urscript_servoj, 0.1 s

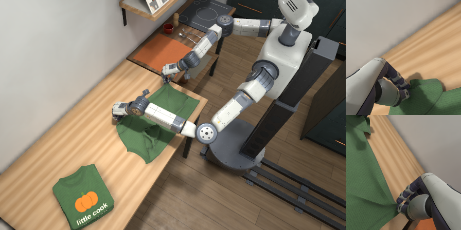R joints 81 -12 -97 74 -140 65 -111, 542 247 856, 15 1 -99, 86 50 13, 0, tips 15 39 125, 21 53 126, 2 47 125, -13 47 122, -28 49 109. L joints 29 62 -16 74 62 -53 1, 611 579 852, 13 0 -99, -98 -14 -13, 0, tips 14 -38 125, 20 -52 126, 5 -50 125, -13 -47 122, -28 -49 109. Torso joints 633. Base. Camera 71 1080 1917, 24 -51 -83, -85 -52 7
servoj([1.4100, -0.2043, -1.6887, 1.2951, -2.4500, 1.1265, -1.9457]) # right
rq_move(255) # right
set_thumb([0.015, 0.039, 0.125]) # right
set_index([0.021, 0.053, 0.126]) # right
set_middle([0.002, 0.047, 0.125]) # right
set_ring([-0.013, 0.047, 0.122]) # right
set_little([-0.028, 0.049, 0.109]) # right
servoj([0.5113, 1.0802, -0.2782, 1.2846, 1.0887, -0.9290, 0.0148]) # left
rq_move(255) # left
set_thumb([0.014, -0.038, 0.125]) # left
set_index([0.020, -0.052, 0.126]) # left
set_middle([0.005, -0.050, 0.125]) # left
set_ring([-0.013, -0.047, 0.122]) # left
set_little([-0.028, -0.049, 0.109]) # left
set_torso([0.633])
set_base([0.000, 0.000, 0.0000])

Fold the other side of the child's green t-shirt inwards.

servoj([1.4099, -0.2039, -1.6890, 1.2962, -2.4507, 1.1271, -1.9448]) # right
set_thumb([0.019, 0.072, 0.109]) # right
set_index([0.019, 0.035, 0.118]) # right
set_middle([0.005, 0.039, 0.120]) # right
set_little([-0.027, 0.049, 0.109]) # right
servoj([0.3937, 1.1525, -0.2010, 1.3865, 1.1298, -0.8647, 0.0639]) # left
set_thumb([0.019, -0.070, 0.109]) # left
set_index([0.020, -0.033, 0.118]) # left
set_middle([0.005, -0.042, 0.121]) # left
